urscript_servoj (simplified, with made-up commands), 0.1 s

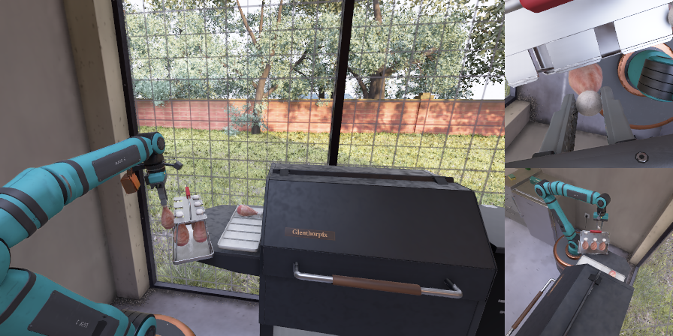R joints -66 -36 120 -6 92 -114, 183 214 1025, 12 2 -99, 0 -100 -2, 25. Base. Camera 302 -665 1380, 25 93 -26, 97 -26 1
servoj([-1.1513, -0.6237, 2.0993, -0.1080, 1.5989, -1.9964])
rq_move(196)
set_base([0.000, 0.000, 0.0000])

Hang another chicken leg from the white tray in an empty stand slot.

servoj([-1.0671, -0.6712, 2.1237, -0.1389, 1.5995, -2.1466])
rq_move(199)
set_base([0.000, 0.000, -0.0002])
